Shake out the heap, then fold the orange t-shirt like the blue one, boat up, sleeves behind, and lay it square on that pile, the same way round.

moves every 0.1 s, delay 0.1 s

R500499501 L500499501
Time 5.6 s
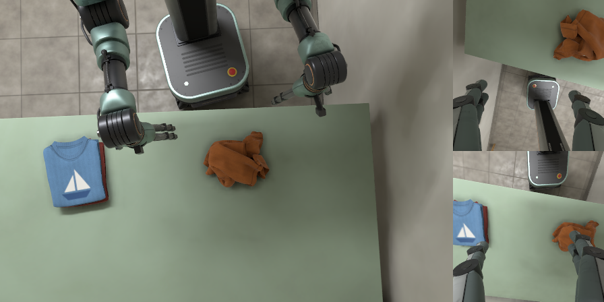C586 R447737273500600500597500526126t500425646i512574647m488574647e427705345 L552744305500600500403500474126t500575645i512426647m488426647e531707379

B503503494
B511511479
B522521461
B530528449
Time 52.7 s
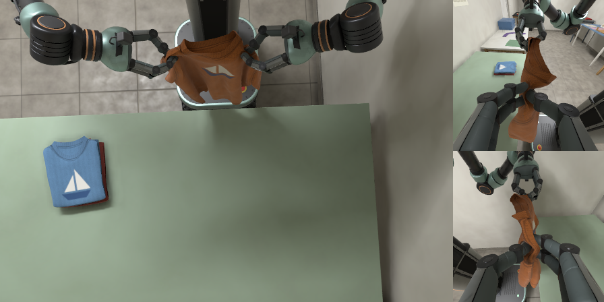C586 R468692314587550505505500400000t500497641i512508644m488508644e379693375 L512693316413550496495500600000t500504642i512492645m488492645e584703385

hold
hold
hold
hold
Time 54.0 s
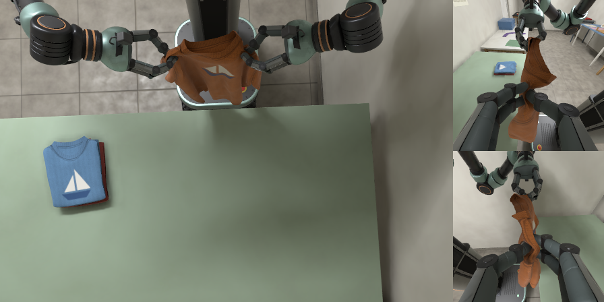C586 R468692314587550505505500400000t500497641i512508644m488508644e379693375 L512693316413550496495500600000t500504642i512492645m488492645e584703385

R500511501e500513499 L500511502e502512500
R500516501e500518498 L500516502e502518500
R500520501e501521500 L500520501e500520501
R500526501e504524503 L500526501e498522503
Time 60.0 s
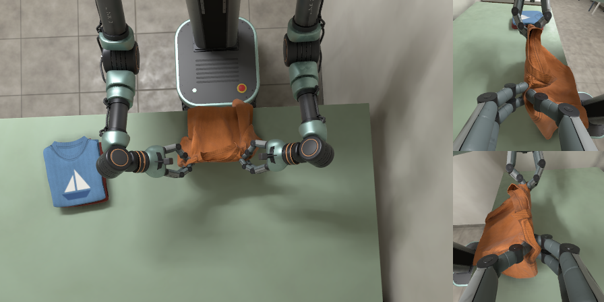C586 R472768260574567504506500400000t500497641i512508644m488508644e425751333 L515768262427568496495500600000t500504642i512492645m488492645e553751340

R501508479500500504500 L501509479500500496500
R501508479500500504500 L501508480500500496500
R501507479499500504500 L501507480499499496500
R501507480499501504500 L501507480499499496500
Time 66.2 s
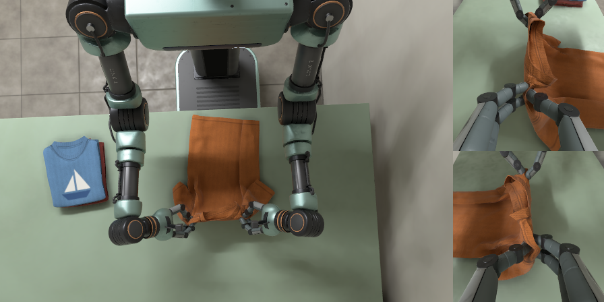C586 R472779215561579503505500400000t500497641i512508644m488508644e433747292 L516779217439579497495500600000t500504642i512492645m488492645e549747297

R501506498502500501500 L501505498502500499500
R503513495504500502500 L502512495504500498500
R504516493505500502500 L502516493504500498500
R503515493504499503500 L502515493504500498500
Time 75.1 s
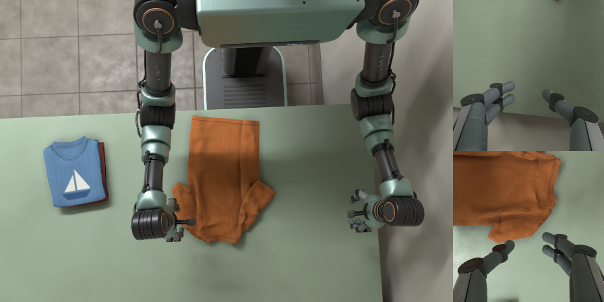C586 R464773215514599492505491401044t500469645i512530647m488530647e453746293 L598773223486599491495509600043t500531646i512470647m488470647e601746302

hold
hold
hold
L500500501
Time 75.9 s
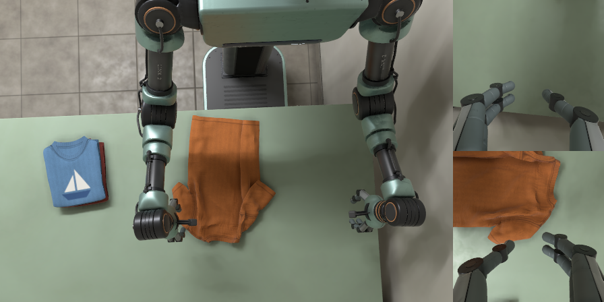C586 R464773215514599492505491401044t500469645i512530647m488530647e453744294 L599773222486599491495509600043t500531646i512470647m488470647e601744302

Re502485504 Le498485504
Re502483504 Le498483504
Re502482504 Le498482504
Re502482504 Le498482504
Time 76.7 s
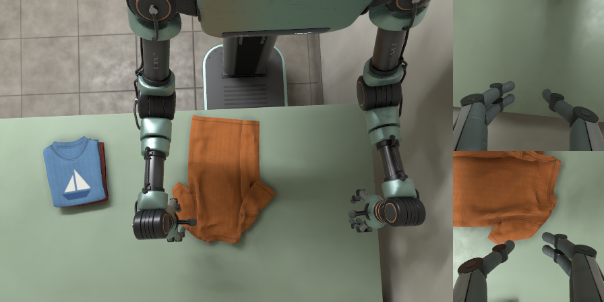C586 R464773215514599492505491401044t500469645i512530647m488530647e455731298 L599773223486599491495508600043t500531646i512470647m488470647e600731306

Re502488501 L500499501e498488500
R500498501e501491500 L500498501e499491500
Re501494499 Le499494499
hold
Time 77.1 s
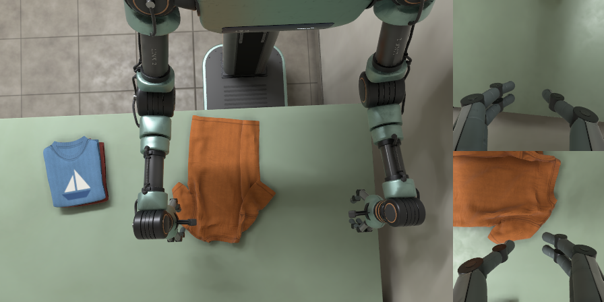C586 R464773215514599492505491401044t500469645i512530647m488530647e455726299 L599773223486599491495509600043t500531646i512470647m488470647e599726307

hold
hold
R500502506500500501500t500501500i500499500m500499500
R499505511500500502500m500499500
R499508514500500503500t500504499i500496499m500497499
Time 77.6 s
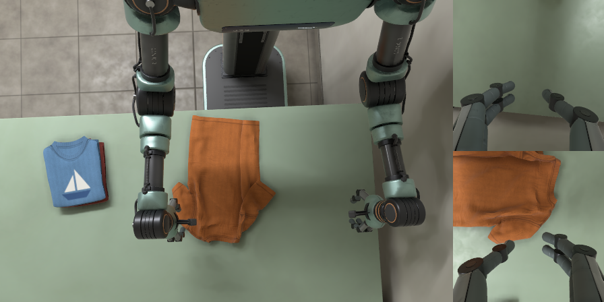C586 R464774216514599492506491401044t500469645i512530647m488530647e455726300 L599773222486599491495509600043t500531646i512470647m488470647e599725307

R499510516501500503500t500502500i500498500m500498500
R498512518501501503500t500505499i500496499m500496499
R498513519t500501500i500499500m500498500
R498513519500500502500t500504500i500496500m500497500
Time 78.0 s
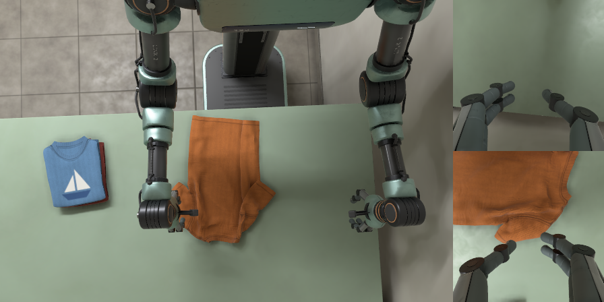C586 R463778222510599493505493400038t500472645i512527646m488527646e456729306 L599773223486599491495509600043t500531646i512470647m488470647e599725307

R497513521501500503500t500501501i500499501m500499501
R498513521501500503500t500504500i500497500m500497500
R498513519500500503500t500500501i500499500m500499500
R498512518500500503500m500499500
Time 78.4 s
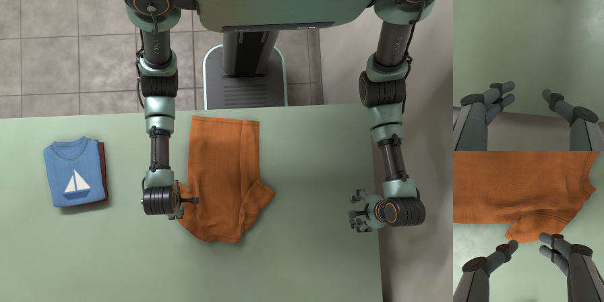C586 R462784230506600494505493400033t500475645i512525647m488525646e456732314 L599773223486599491495509600043t500531646i512470647m488470647e599725307

R498511517501500503500t500500501m500501500
R499510515501500503500t500501499i500499500m500499500
R499507511t500501499
R499504507500500501500
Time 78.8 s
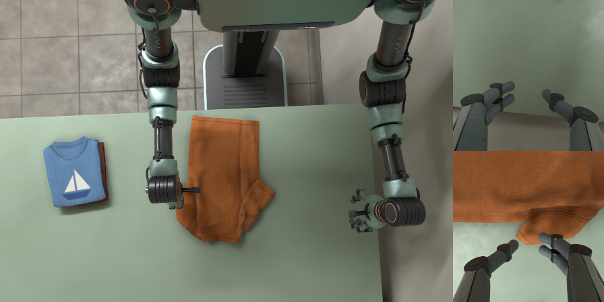C586 R461790237501600494506494400031t500476646i512524646m488524646e457733320 L599773223486599491495509600043t500531646i512470647m488470647e599725307

hold
hold
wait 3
R500499500
hold
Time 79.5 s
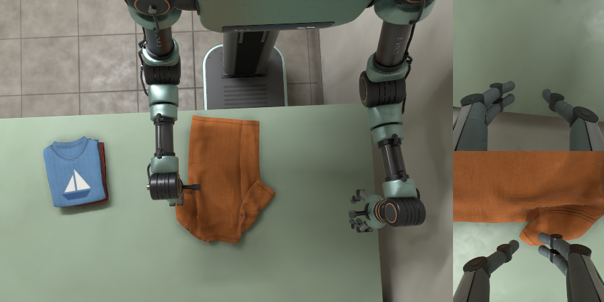C586 R461791239500600495506495400030t500476645i512523646m488523646e457734322 L599773223486599491495509600043t500531646i512470647m488470647e599725307

R500500500
hold
hold
R500504501
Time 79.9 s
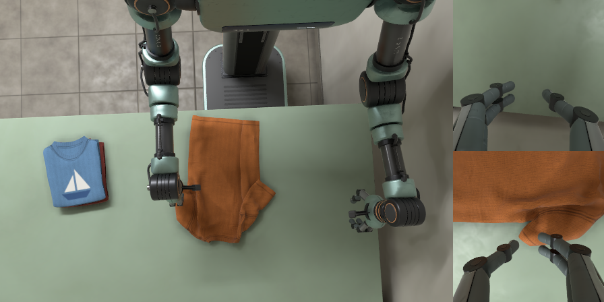C586 R461791238500600495506495400030t500476645i512523646m488523646e457734321 L599773223486599491495509600043t500531646i512470647m488470647e599725307

R500509502
R500513502
R500515502
R500514502
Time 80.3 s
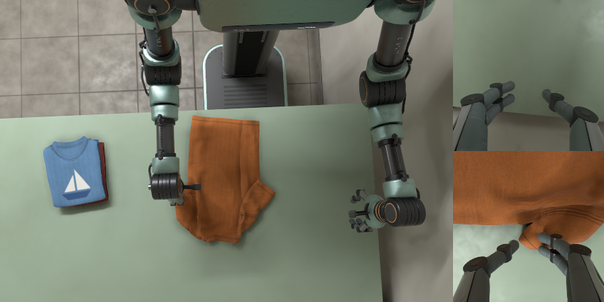C586 R461796239501600495506495400030t500476645i512523646m488523646e458734322 L599773223486599491495509600043t500531646i512470647m488470647e599725307

R500512502
hold
R500502501
Rt500502500i500498500m500498500
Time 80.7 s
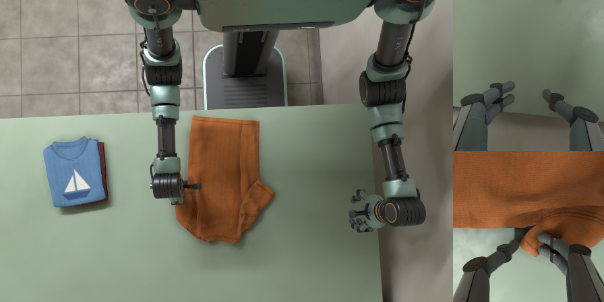C586 R461800239500600494506494400030t500476645i512523646m488523646e458734322 L599773223486599491495509600043t500531646i512470647m488470647e599725307

Rt500505499i500496499m500496499
Rt500513496i500490497m500490497
Rt500520492i500484495m500485495
Rt500512496i500490498m500490498
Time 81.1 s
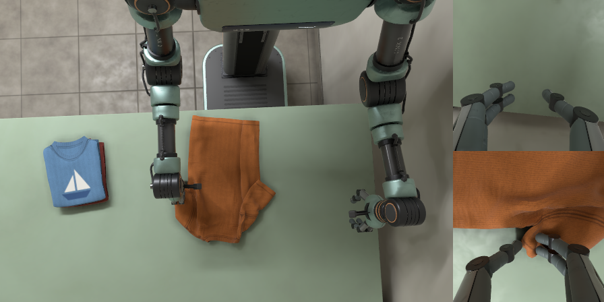C586 R461800239501600494506494400015t500485643i512517644m488517644e458734321 L599773223486599491495509600043t500531646i512470647m488470647e599725307

Rt500505499
Rt500498502i500499501m500499501
Rt500498502i500500501m500500501
Rt500497502i500501501m500501501
Rt500499502i500500501m500500501
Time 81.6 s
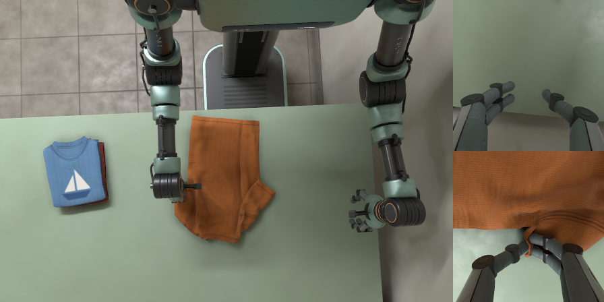C586 R461800239501600495506494400003t500491642i512510644m488510644e458734322 L599773223486599491495509600043t500531646i512470647m488470647e599725307

Rt500504499i500496499m500496499
Rt500508497i500494498m500494498
Rt500514493i500489496m500489496
Rt500514493i500489496m500489496
Rt500514492i500488495m500488495
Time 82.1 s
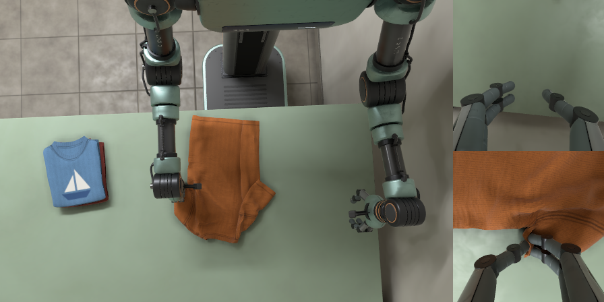C586 R461800239501600495506495400000t500494641i512507643m488507643e458734322 L599773223486599491495509600043t500531646i512470647m488470647e599725307

Rt500515492i500487495m500488495
Rm500488495
hold
Ri500487494m500487494
Rt500516491i500486494
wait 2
R499496501
R498492501
R498490500m500487494
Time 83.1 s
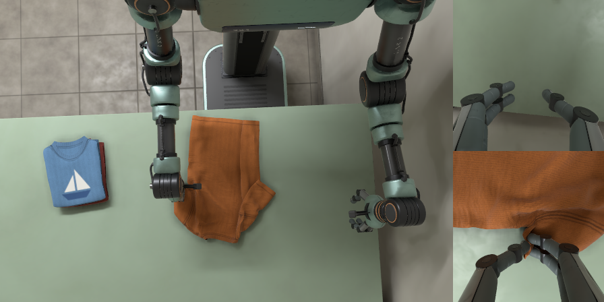C586 R461799239501600495506495400000t500495642i512506644m488506644e458734322 L599773223486599491495509600043t500531646i512470647m488470647e599725307

R499489500
R500488500
R500487501
R501487501
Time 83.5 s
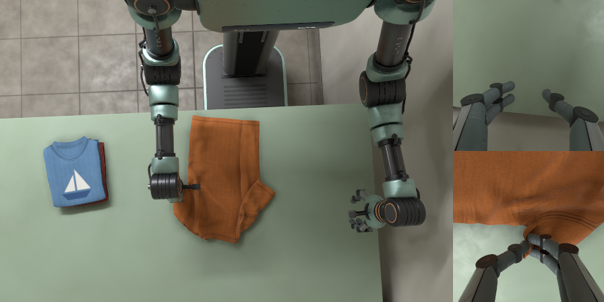C586 R461795239500600495506494400000t500495642i512506644m488506644e457734322 L599773223486599491495509600043t500531646i512470647m488470647e599725307

R502486500500500499500m500487494
R504484500500500498500
R505483499500500498500
R507483499500500498500
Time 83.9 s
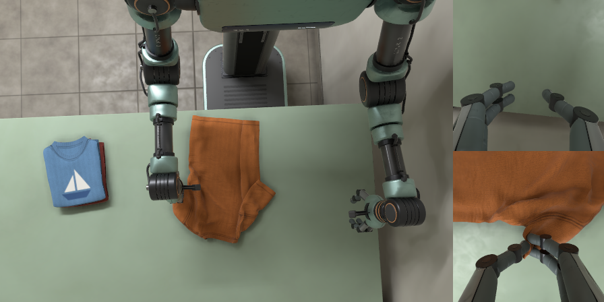C586 R462789238502600495506494400000t500495642i512506644m488506644e457734321 L599773223486599491495509600043t500531646i512470647m488470647e599725307

R508483499500500498500
R508485500501500498500
R509486500500500498500
R510488500500500497500
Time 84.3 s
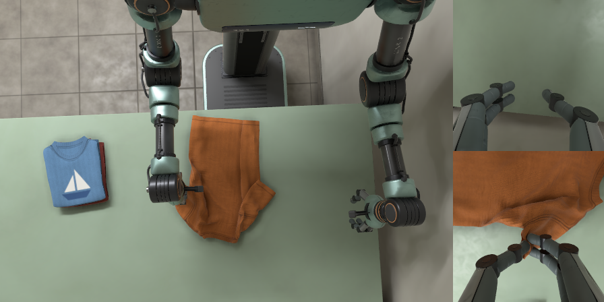C586 R465782238505600495505495400000t500495642i512506644m488506644e458734320 L599773223486599491495509600043t500531646i512470647m488470647e599725307

R511490500500500496500
R513491500500500496500
R515491499500500496500
R517492499500500496500
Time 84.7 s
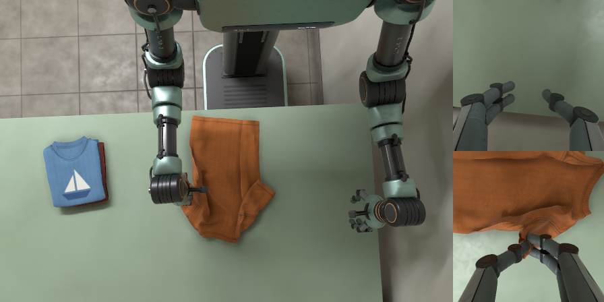C586 R471778238510599495505494400000t500495642i512506644m488506644e460734319 L599773223486599491495509600043t500531646i512470647m488470647e599725307

R517493500500500497500
R511495501500499498500
hold
hold
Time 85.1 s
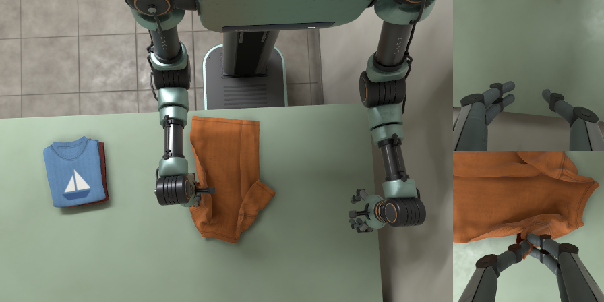C586 R476776237514599495506494400000t500495642i512506644m488506644e464733318 L599773223486599491495509600043t500531646i512470647m488470647e599725307

hold
hold
R501500499499493500500
R501500498498486500500
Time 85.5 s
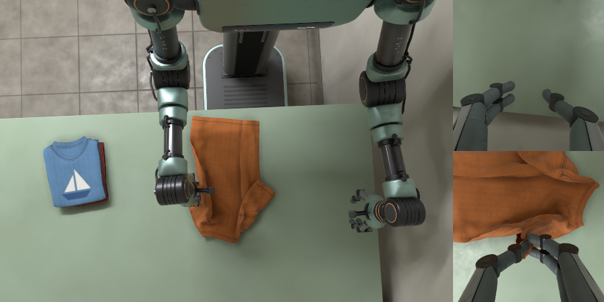C586 R476776237514599495506495400000t500495642i512506644m488506644e464733318 L599773223486599491495509600043t500531646i512470647m488470647e599725307

R502499497498483500500
R502499498498482500500
R503500498497483501500
R503500498497483501500
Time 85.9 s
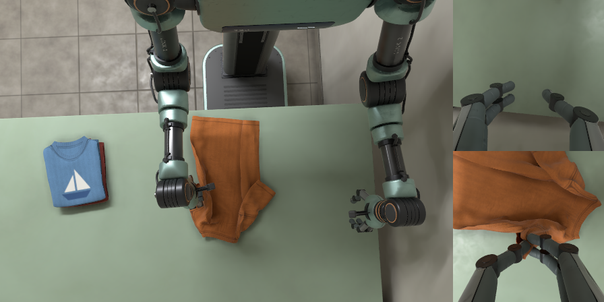C586 R477776236515599496531492405000t500495642i512506644m488506644e464733317 L599773222486599491495509600043t500531646i512470647m488470647e599725307

R503499498498483500500
R503500498498482500500
R504501499497483500500
R504501499497483501500
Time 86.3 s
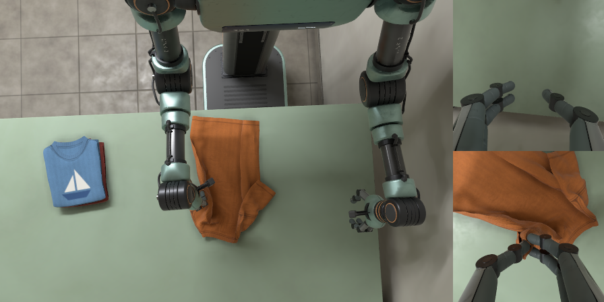C586 R478776235515599496552489415000t500495642i512506644m488506644e465733315 L599773223486599491495509600043t500531646i512470647m488470647e599725307

R504500500498483501500
R504500500498483500500
R505501499497483500500
R505501499497482500500m500487494
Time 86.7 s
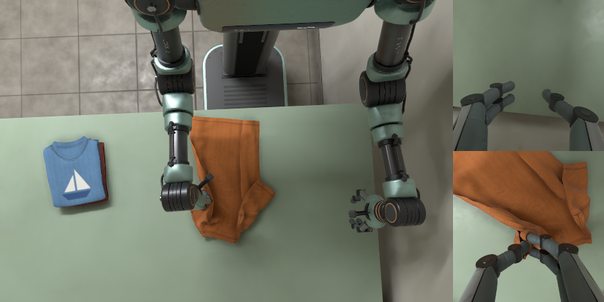C586 R480777234516599497571487431000t500495642i512506644m488506644e467732315 L599773223486599491495509600043t500531646i512470647m488470647e599725307

R505501500498482501500
R505501500498483501500
R506502500497482500500t500517491
R506502501497482499500
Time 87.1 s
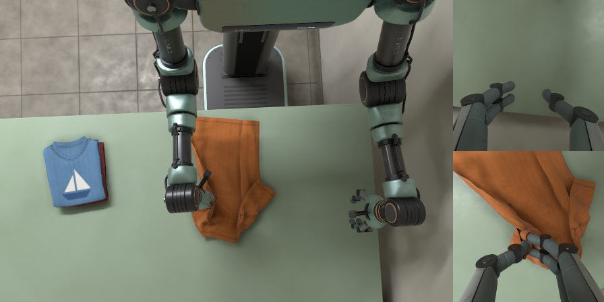C586 R483778233516599497588485456000t500495642i512506644m488506644e469732314 L599773223486599491495509600043t500531646i512470647m488470647e599725307

R507504502498482499500
R508506501498482499500i500485493m500486493
R510507501498481499500
R510508502497481500500
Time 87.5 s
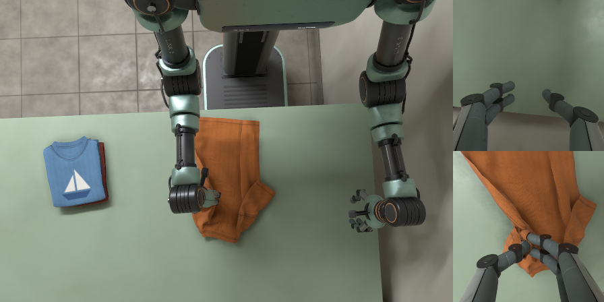C586 R486781234518598499597482482000t500495642i512506644m488506644e471732314 L599773223486599491495509600043t500531646i512470647m488470647e599725307

R510509502497482500500
R510509503498482499500
R510508502498481499500
R509508502497483499500
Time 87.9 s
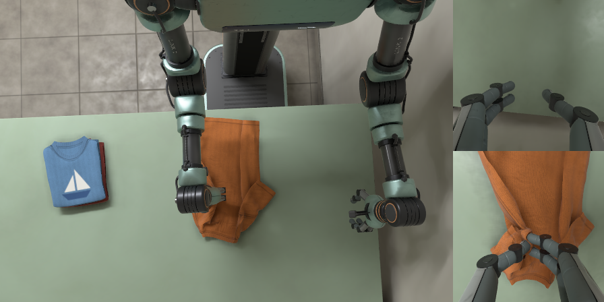C586 R491785234519598500598481509000t500495642i512506644m488506644e474732314 L599773223486599491495509600043t500531646i512470647m488470647e599725307

R509509502498488499500
R508509503499494498500
R507509503499497498500
R506509503499497498500
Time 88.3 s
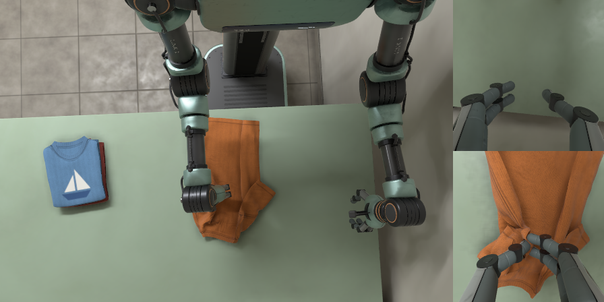C586 R494789235520598501595480525000t500495642i512506644m488506644e476731314 L599773223486599491495509600043t500531646i512470647m488470647e599725307

R507509502499497498500
R507510502499497498500
R506510502500497498500
R505510503
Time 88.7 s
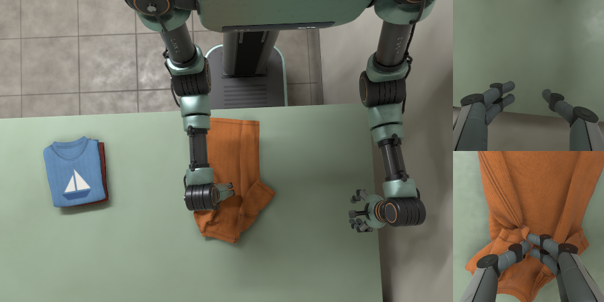C586 R497793236523597501593478529000t500495642i512506644m488506644e477732314 L599773223486599491495509600043t500531646i512470647m488470647e599725307

R503505502499499499500
hold
hold
hold
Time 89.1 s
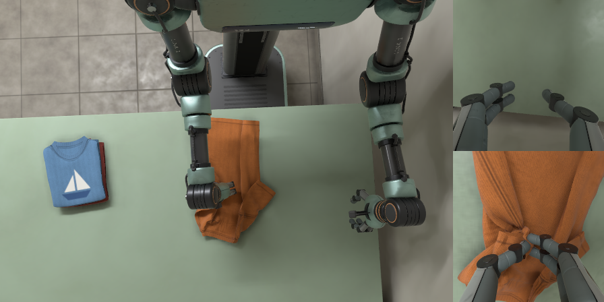C586 R499795236524597501592477531000t500495642i512506644m488506644e477732315 L599773223486599491495509600043t500531646i512470647m488470647e599725307

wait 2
R500500500t500516491i500486494m500487494
R501501500t500508496i500493497m500494497
Rt500496502i500503501m500503501
Rt500490503i500508502m500508502
R500499501t500489503i500508502m500508502
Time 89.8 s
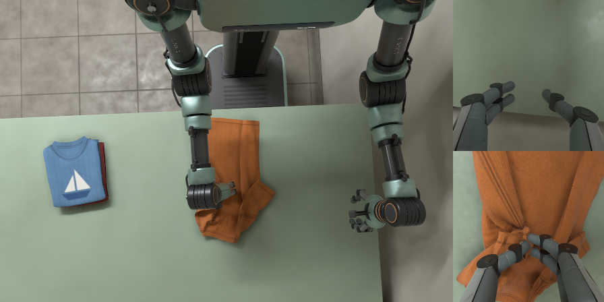C586 R499796236524597501592477531000t500495642i512506645m488506645e477732314 L599773223486599491495509600043t500531646i512470647m488470647e599725307

hold
Rt500497501
Rt500497500i500504500m500504500
Ri500503500m500503500
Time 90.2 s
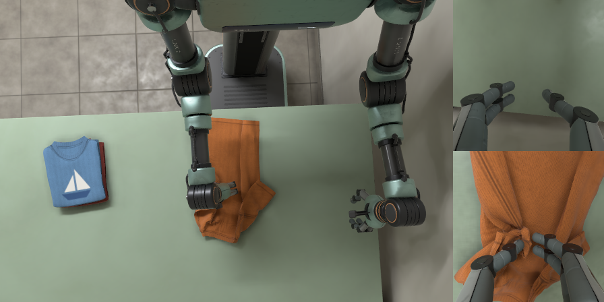C586 R499796236524597501592477531013t500484645i512514647m488514647e477732314 L599773223486599491495509600043t500531646i512470647m488470647e599725307

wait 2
Rt500496500i500503500m500503500
Rm500503500
R500499501
hold
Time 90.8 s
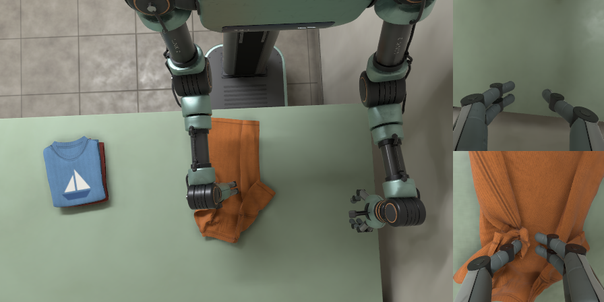C586 R499796236524597501592477531021t500480645i512519647m488519647e477732314 L599773223486599491495509600043t500531646i512470647m488470647e599725307

Rt500498501i500502500m500502500
R499495501501503500500
R498489501502506500500t500497501i500502500m500502500
R496483501502507500500t500498500
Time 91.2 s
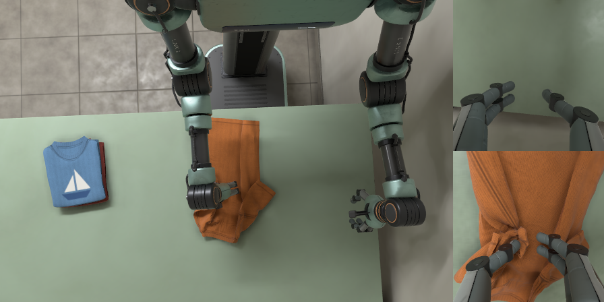C586 R499795236524597501593476528026t500478646i512521647m488521647e478732314 L599773223486599491495509600043t500531646i512470647m488470647e599725307

R494479501502507500500i500502500m500502500
R494478501502508500500
R493480501502508500500
R492485501502510500500
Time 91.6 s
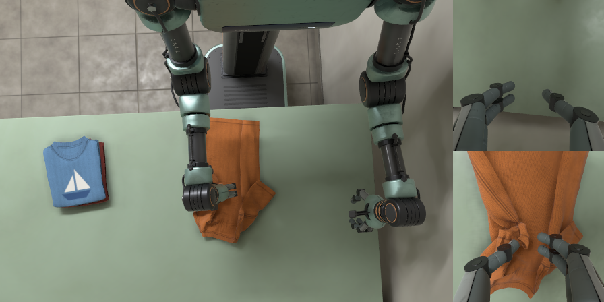C586 R497786236524597501596476516029t500476646i512523647m488523647e477732315 L599773223486599491495509600043t500531646i512470647m488470647e599725307

R491487500503513500500
R489489500504514500500
R487490500504514500500
R486490501504514500500
